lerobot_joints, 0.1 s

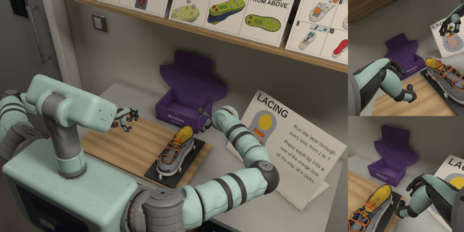R joints 71 51 -69 87 87 -49 78, 582 -94 210, -10 54 -84, 99 2 -10, 18, tips 14 18 90, 14 60 91, 5 37 62. L joints 49 70 -60 131 40 -65 113, 455 154 209, 25 -37 -89, -97 -2 -26, 18, tips 14 -18 90, 14 -61 92, 5 -37 62. Torso joints 357. Base. Camera -366 -492 1150, 66 37 -65, 49 -87 0
{"right_j1.pos": 70.8, "right_j2.pos": 51.0, "right_j3.pos": -68.6, "right_j4.pos": 86.7, "right_j5.pos": 87.2, "right_j6.pos": -49.5, "right_j7.pos": 78.2, "right_grip.pos": 22, "right_thumb_x.pos": 13.8, "right_thumb_y.pos": 18.2, "right_thumb_z.pos": 90.5, "right_index_x.pos": 13.9, "right_index_y.pos": 60.4, "right_index_z.pos": 91.3, "right_middle_x.pos": 5.3, "right_middle_y.pos": 36.5, "right_middle_z.pos": 62.1, "left_j1.pos": 49.1, "left_j2.pos": 69.6, "left_j3.pos": -59.5, "left_j4.pos": 131.3, "left_j5.pos": 40.2, "left_j6.pos": -65.0, "left_j7.pos": 113.0, "left_grip.pos": 23, "left_thumb_x.pos": 13.7, "left_thumb_y.pos": -18.0, "left_thumb_z.pos": 90.4, "left_index_x.pos": 13.7, "left_index_y.pos": -60.8, "left_index_z.pos": 91.7, "left_middle_x.pos": 5.5, "left_middle_y.pos": -36.9, "left_middle_z.pos": 61.9, "t1.pos": 357.0, "forward.pos": 0.0, "left.pos": 0.0, "turn_left.pos": 0.0}

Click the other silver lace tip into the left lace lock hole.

{"done": true}
